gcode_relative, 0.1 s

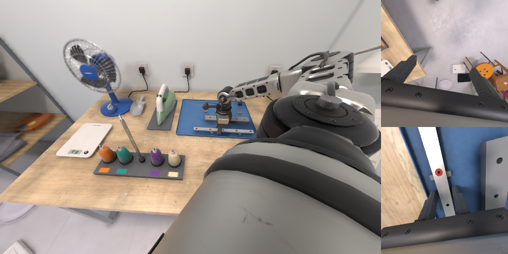R 272 -528 25, 0 0 -100, 57 -82 0, 32. L 400 366 396, 0 0 -100, 0 100 0, 110. Base. Head -51 45. Camera 91 -63 521, 44 -55 -71, -78 -63 0

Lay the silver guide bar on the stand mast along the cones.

T1 G91 G1 X0.0 Y0.0 Z0.0 A0.0 B0.0 C0.0 S0.0
